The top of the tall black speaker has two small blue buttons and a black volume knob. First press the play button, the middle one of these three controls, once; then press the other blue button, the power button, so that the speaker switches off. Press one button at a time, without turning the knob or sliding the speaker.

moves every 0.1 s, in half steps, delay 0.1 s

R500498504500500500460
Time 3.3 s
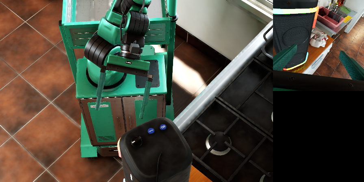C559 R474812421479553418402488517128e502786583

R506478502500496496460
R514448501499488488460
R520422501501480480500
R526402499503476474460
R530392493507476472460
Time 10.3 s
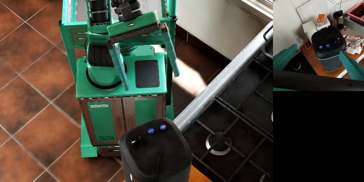C559 R501754412529567431406532491128e455762543

hold
hold
hold
hold
hold
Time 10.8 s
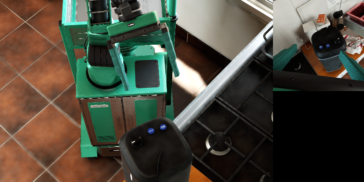C559 R501754412529567431406532491128e455762543

done
